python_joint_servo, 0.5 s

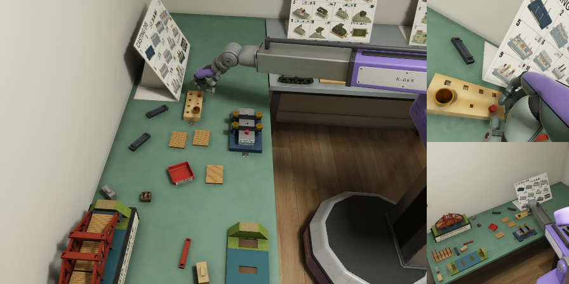R joints 18 80 271 -6 -44 10, 857 -263 69, -2 1 -100, 90 -43 -2, 7, tips 18 29 104, 18 66 105, 6 36 86, -9 31 78, -18 32 70. Torso joints 702. Base. Camera 758 807 975, 3 -66 -75, -100 -7 2
arm.servo_j([0.318, 1.397, 0.271, -0.102, -0.776, 0.177])
arm.gripper.move(0.007)
arm.move_thumb(0.018, 0.029, 0.104)
arm.move_index(0.018, 0.066, 0.105)
arm.move_middle(0.006, 0.036, 0.086)
arm.move_ring(-0.009, 0.031, 0.078)
arm.move_little(-0.018, 0.032, 0.070)
torso.move(0.702)
base.move(0.000, 0.000, 0.000)

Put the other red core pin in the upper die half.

arm.servo_j([0.336, 1.363, 0.297, -0.104, -0.722, 0.202])
arm.gripper.move(0.006)
arm.move_index(0.018, 0.067, 0.105)
arm.move_middle(0.006, 0.036, 0.087)
